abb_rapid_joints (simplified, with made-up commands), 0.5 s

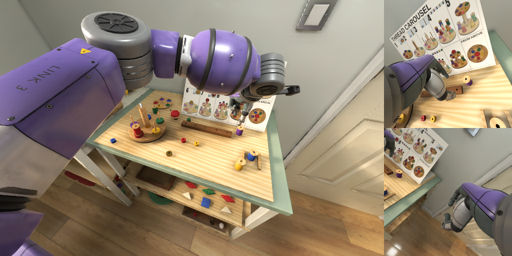R joints 102 71 -43 105 -102 83 -161, 534 -345 230, -1 0 -100, 99 17 -1, 12, tips 17 28 106, 18 66 108, 6 43 74, -10 40 66. L joints 136 11 -106 83 68 -81 97, 614 -8 126, -2 0 -100, -93 -36 2, 26, tips 15 -18 124, 15 -75 125, 6 -43 74, -10 -40 66. Torso joints 328. Base. Head 20 43. Camera 191 27 433, 69 24 -68, 33 -94 0
T_ROB_R: MoveAbsJ [102.2,71.4,-42.8,104.9,-102.1,83.4,-161.4], v10, fine, tool0;
T_ROB_R: g_MoveTo 12.3;
T_ROB_R: Set_thumb [17.0,27.5,106.3];
T_ROB_R: Set_index [17.7,66.3,107.8];
T_ROB_R: Set_middle [5.9,43.3,74.1];
T_ROB_R: Set_ring [-9.7,39.9,65.8];
T_ROB_L: MoveAbsJ [136.1,10.7,-106.2,83.3,68.0,-81.1,97.2], v10, fine, tool0;
T_ROB_L: g_MoveTo 26.1;
T_ROB_L: Set_thumb [14.6,-18.1,124.4];
T_ROB_L: Set_index [14.8,-75.0,125.0];
T_ROB_L: Set_middle [6.2,-43.5,74.2];
T_ROB_L: Set_ring [-9.9,-40.3,65.8];
Set_torso [328.2];
Set_base [0.0,0.0,0.0];
Set_head [19.6,43.2];

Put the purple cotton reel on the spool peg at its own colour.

T_ROB_R: MoveAbsJ [102.1,71.6,-43.1,104.9,-102.0,83.0,-161.4], v10, fine, tool0;
T_ROB_R: g_MoveTo 12.4;
T_ROB_R: Set_thumb [16.9,27.3,106.3];
T_ROB_R: Set_index [16.9,66.4,107.7];
T_ROB_R: Set_middle [5.9,43.4,74.3];
T_ROB_R: Set_ring [-9.8,39.9,65.9];
T_ROB_L: MoveAbsJ [128.4,4.3,-107.5,69.8,63.2,-72.0,89.3], v150, fine, tool0;
T_ROB_L: Set_thumb [14.7,-18.1,124.4];
T_ROB_L: Set_index [14.8,-74.8,125.0];
T_ROB_L: Set_middle [6.1,-43.7,73.9];
T_ROB_L: Set_ring [-9.9,-40.7,65.4];
Set_torso [330.3];
Set_base [0.0,0.1,0.0];
